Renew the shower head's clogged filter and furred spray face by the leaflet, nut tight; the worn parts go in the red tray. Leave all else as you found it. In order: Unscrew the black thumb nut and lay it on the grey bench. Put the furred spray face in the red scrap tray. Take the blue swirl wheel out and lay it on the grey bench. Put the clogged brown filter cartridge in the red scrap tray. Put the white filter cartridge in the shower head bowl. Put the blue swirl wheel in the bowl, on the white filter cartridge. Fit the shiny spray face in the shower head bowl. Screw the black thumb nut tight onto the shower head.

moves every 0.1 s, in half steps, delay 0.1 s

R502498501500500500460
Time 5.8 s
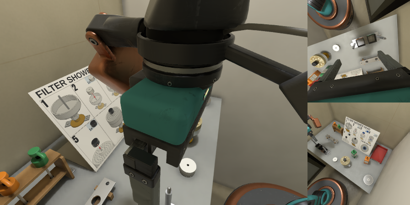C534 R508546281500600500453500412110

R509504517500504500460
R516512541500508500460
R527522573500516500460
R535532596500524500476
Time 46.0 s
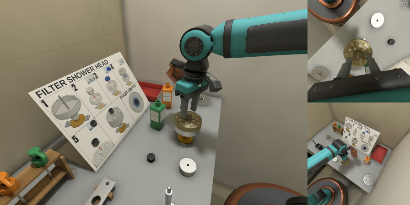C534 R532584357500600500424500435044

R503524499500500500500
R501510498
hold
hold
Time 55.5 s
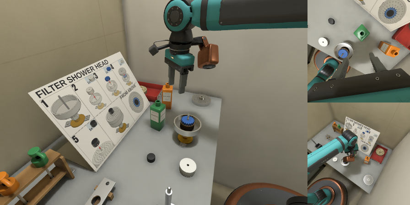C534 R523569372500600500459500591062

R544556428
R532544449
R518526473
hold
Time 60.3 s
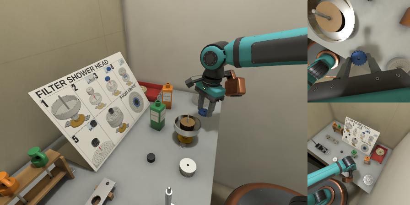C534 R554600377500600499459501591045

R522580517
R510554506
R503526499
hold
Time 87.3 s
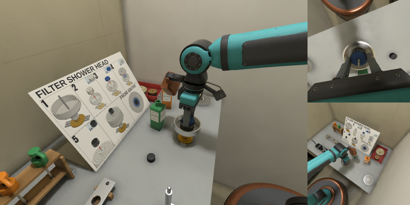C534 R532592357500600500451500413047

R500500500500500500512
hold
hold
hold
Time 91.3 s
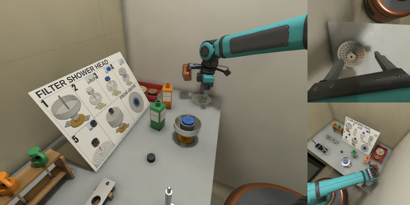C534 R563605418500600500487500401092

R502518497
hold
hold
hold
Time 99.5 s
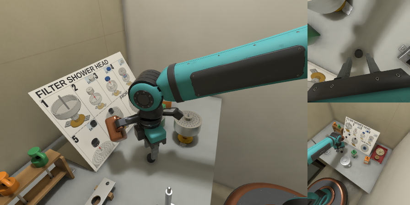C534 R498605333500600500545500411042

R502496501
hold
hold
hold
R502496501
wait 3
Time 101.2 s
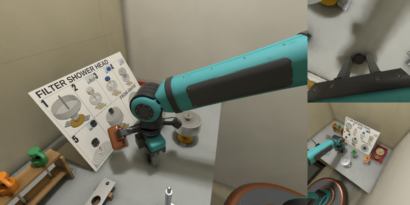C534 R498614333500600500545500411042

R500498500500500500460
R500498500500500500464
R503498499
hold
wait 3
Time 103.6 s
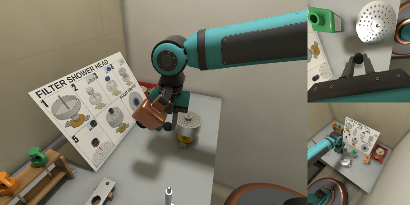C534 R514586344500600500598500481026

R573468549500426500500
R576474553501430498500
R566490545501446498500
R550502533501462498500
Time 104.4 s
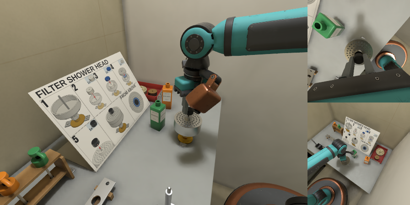C534 R532582357500600500592500539026

hold
R503498499500498500500
hold
R503502499
R501506498
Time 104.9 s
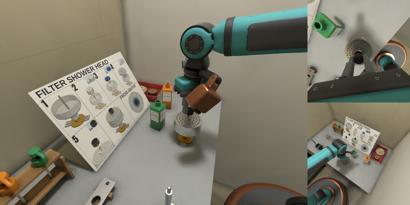C534 R532582357500600500592500539026

R501508498
R501508498
hold
hold
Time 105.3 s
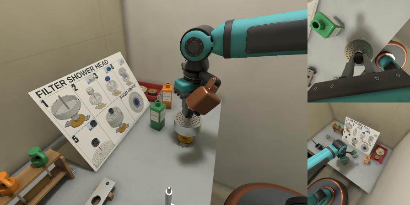C534 R532584357500600500592500539026

hold
R503502499
R503506499500508500500
R503506499500546500500
R503502499500590500500
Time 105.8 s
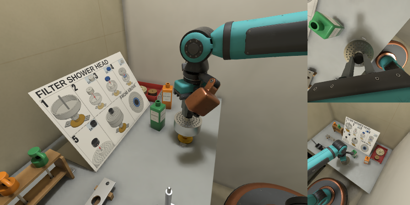C534 R532584357500600500593500536026

R503502499500620500500
R503502499500628500500
R503502499500628500500
R503502499500628500500
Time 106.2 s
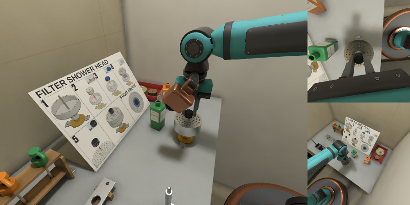C534 R532584357500600500593500463026

R503502499500628500500
R503502499500628500500
R503502499501628498500
R503502499501630498500
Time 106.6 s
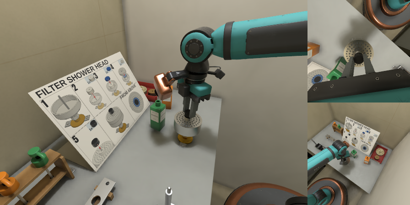C534 R532584357500600500535500406026

R503502499500630500500
R503502499500630500500
R503502499500628500500
R503502499500628500500
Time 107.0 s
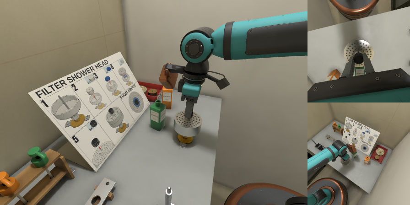C534 R532584357500600500453500412026

R503502499500628500500
R503502499500628500500
R503502499498628499500
R503502499498628499500
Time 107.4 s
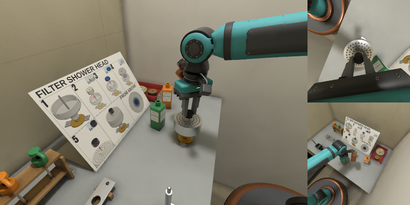C534 R532584357500600500403500475026

R503502499500630500500
R503502499500630500500
R503502499500628500500
R503502499500628500500
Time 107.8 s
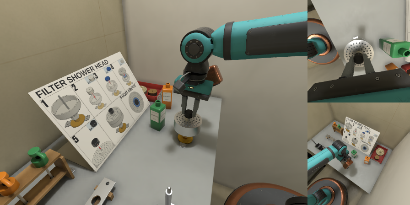C534 R532584357500600500417500555026

R503502499500628500500
R503502499500630500500
R503502499500628500500
R503502499500620500500
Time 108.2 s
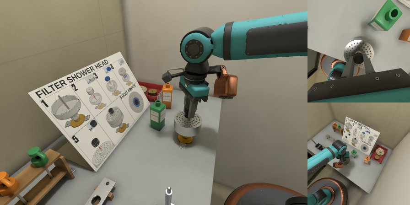C534 R532585357500600500485500599026

R503502499500582500500
R503500499500540500500
hold
hold
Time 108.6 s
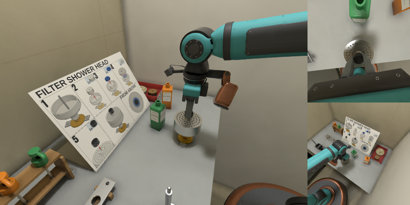C534 R532585357500600500531500595026

hold
R503500499500500500510
R503500499500500500509
hold
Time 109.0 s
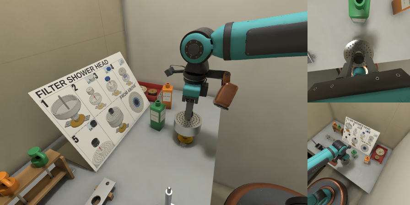C534 R532585357500600500531500595036

hold
R501498498500476500500
R501498498500430500500
R503498499500392500500
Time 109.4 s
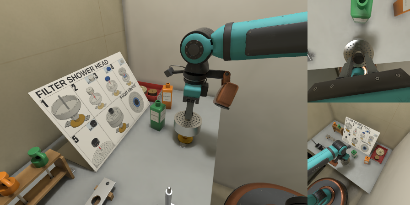C534 R532585357500600500522500597035

R502498501500376500500
R502498501500374500500
R501498498500374500500
R501498498500374500500
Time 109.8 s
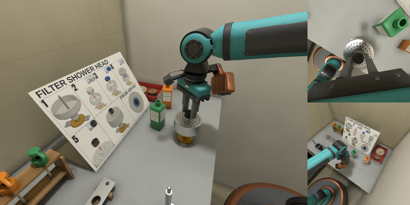C534 R532585357500600500446500584035

R501498498502372501500
R501498498502372501500
R503498499500372500500
R503498499500374500500
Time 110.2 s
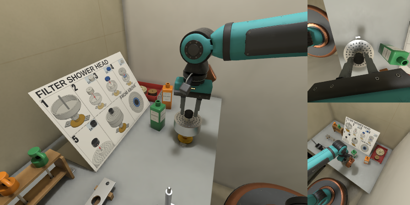C534 R532585357500600500401500516035

R502498501499374502500
R501496498499374502500
R501496498502372501500
R501498498502372501500
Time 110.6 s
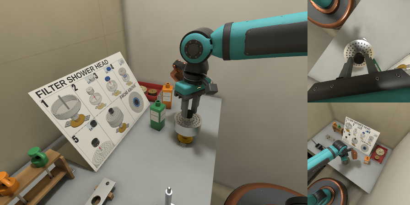C534 R532585357500600499422500438035

R503498499500374500500
R503498499500374500500
R503498499499374502500
R501498498499372502500
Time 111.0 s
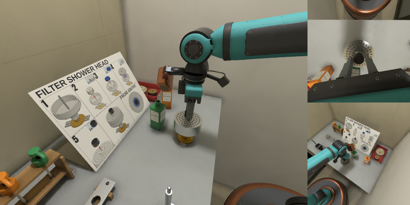C534 R532585357500600500494500400035

R500498500500372500500
R500498500500372500500
R503498499500374500500
R503498499500374500500
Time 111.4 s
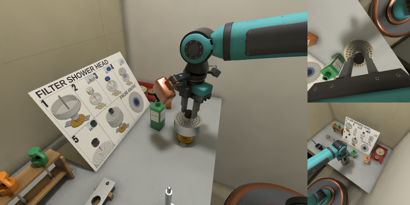C534 R532585357500600500570500429035

R503498499500374500500
R501498498500374500500
R501496498500372500500
R501496498500372500500
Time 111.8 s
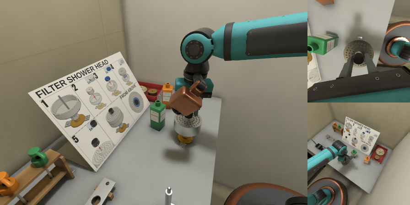C534 R532585357499600500600501504035

R503498499500372500500
R502498501501398498500
R502498501501442498500
hold
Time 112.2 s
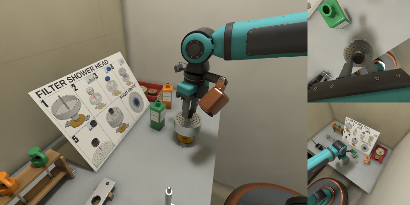C534 R532585357500600500571500570035

R501498498
R501498498500502500465
hold
hold
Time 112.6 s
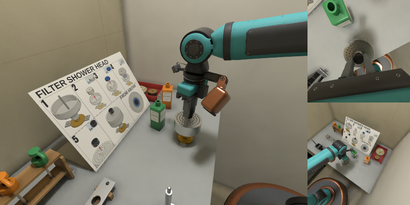C534 R532585357500600500568500573027

hold
R503498499500524500500
R503498499500570500500
R503498499500608500500
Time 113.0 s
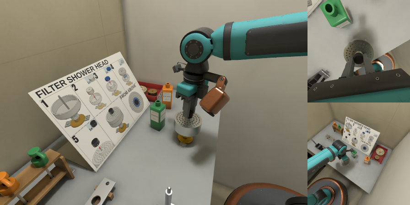C534 R532585357500600500575500566026

R503498499500624500500
R503498499500626500500
R503498499500628500500
R503498499500628500500
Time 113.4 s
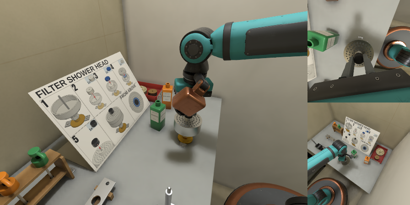C534 R532585357500600500600500493026

R503498499500628500500
R503498499500628500500
R503498499500628500500
R503498499500628500500
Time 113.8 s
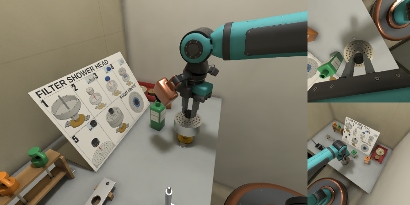C534 R532585357500600500561500421026

R503498499500628500500
R503498499500628500500
R503498499500628500500
R503498499500628500500
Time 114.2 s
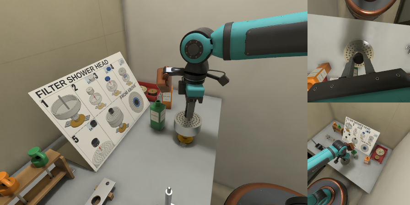C534 R532585357500600500482500402026

R503498499500626500500
R503498499500626500500
R503498499500628500500
R503498499500628500500
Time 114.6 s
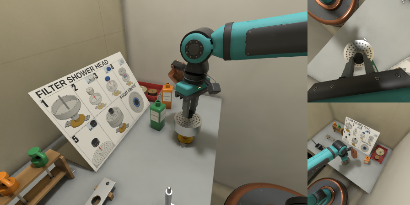C534 R532585357500600500415500447026

R503498499500628500500
R503498499500626500500
R503498499500626500500
R503498499500626500500
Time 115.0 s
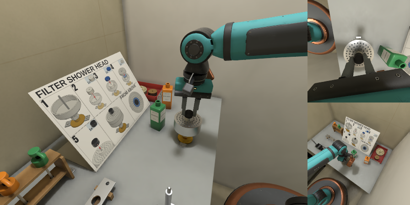C534 R532585357500600500404500527026

R503498499500628500500
R503498499500628500500
R503498499500628500500
R503498499500626500500
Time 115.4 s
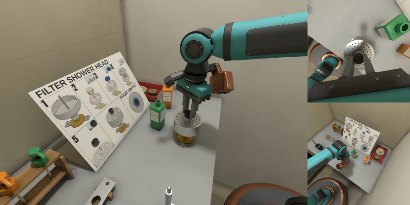C534 R532585357500600500456500590026

R503498499500626500500
R503498499500602500500
R503498499500558500500
hold
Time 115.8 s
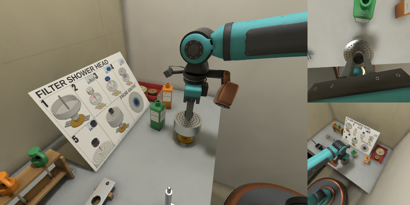C534 R532585357500600500528500596026

hold
hold
R503498499500500500510
R503498499500500500508
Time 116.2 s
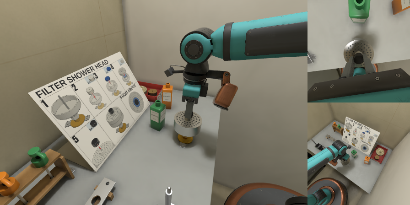C534 R532585357500600500532500595028

hold
hold
R500498500500492500500
R501498498500452500500
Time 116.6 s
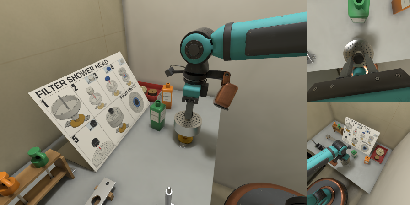C534 R532585357500600500532500595034

R501498498500410500500
R503498499500382500500
R503498499500374500500
R503498499500372500500
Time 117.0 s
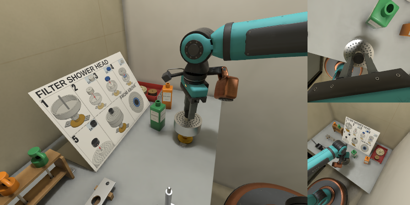C534 R532585357500600500475500597034

R501498498500372500500
R500498500500372500500
R500498500500374500500
R501498498502374501500
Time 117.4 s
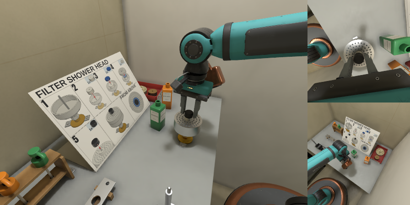C534 R532585357500600500411501545034

R503498499501374503500
R503498499499372502500
R503498499500372500500
R501498498500372500500
